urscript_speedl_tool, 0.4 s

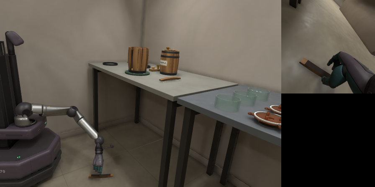R -255 1020 1173, 0 100 0, 15 0 -99, 26, tips 15 19 124, 15 75 125, 6 44 74, -10 40 66, -21 39 60. Base. Camera 1073, 2 29 96, 100 -6 0

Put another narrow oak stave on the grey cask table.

speedl(in_tool([0.000, -0.001, 0.065, 0.00, 0.00, 0.00]), a=5)
rq_move(188)
set_thumb([0.000, 0.000, 0.000])
set_index([0.000, 0.000, 0.000])
set_middle([0.000, 0.000, 0.000])
set_ring([0.000, 0.000, 0.000])
set_little([0.000, 0.000, 0.000])
set_base([0.000, 0.000, 0.000])
